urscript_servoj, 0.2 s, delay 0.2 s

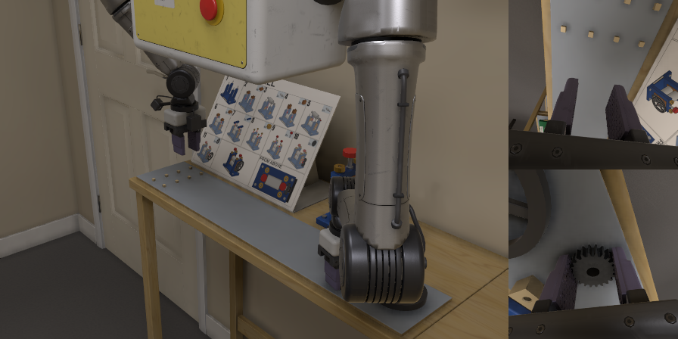R joints -13 15 -44 104 1 -84 151, 205 -81 23, 0 0 -100, -96 27 0, 41. L joints 49 82 -110 109 52 -38 -43, 238 478 118, 0 0 -100, 100 -1 0, 34. Torso joints 625. Base. Camera -568 -680 668, 61 68 -40, 75 -67 1
servoj([-0.2273, 0.2609, -0.7639, 1.8135, 0.0254, -1.4669, 2.6383]) # right
rq_move(143) # right
servoj([0.8521, 1.4233, -1.9194, 1.9096, 0.9121, -0.6614, -0.7432]) # left
rq_move(162) # left
set_torso([0.625])
set_base([0.000, 0.000, 0.0000])

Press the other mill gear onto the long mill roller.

servoj([-0.2161, 0.3361, -0.6903, 1.9189, 0.2482, -1.3941, 2.5469]) # right
rq_move(169) # right
servoj([0.8515, 1.4215, -1.9195, 1.9091, 0.9109, -0.6611, -0.7411]) # left
set_base([0.000, 0.000, 0.0002])
